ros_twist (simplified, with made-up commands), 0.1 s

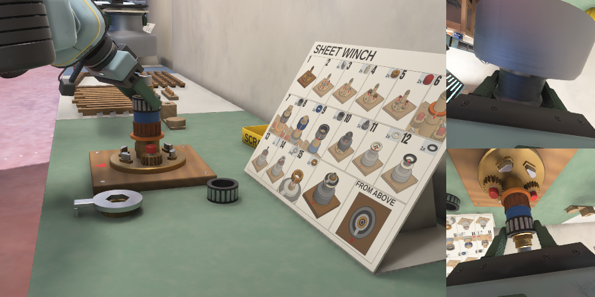R 580 -19 949, 63 30 -71, -43 90 0, 55. L 581 302 1099, 19 -96 -21, 98 20 -1, 81. Base. Camera 459 -929 1110, 29 92 -27, 96 -29 1

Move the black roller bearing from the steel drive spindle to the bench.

right_twist: {linear: {x: 0.000, y: -0.001, z: 0.111}, angular: {x: 0.00, y: 0.04, z: 0.00}}
right_gripper: {position: 0.045}
left_twist: {linear: {x: 0.000, y: 0.000, z: 0.000}, angular: {x: 0.00, y: 0.00, z: 0.00}}
left_gripper: {position: 0.071}
cmd_vel: {linear: {x: 0.000, y: 0.000}, angular: {z: 0.00}}
